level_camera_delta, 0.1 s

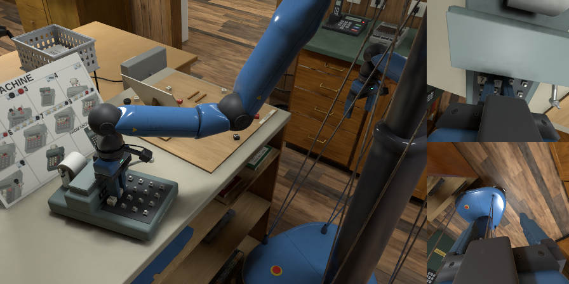R 552 761 1170, 0 100 0, 88 0 47, 94. L -232 720 704, -1 100 0, 33 0 95, 18. Base. Camera 1636, 2 62 79, 100 -3 0

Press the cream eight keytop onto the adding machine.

R499500500 L501513500500500500482 B500500500
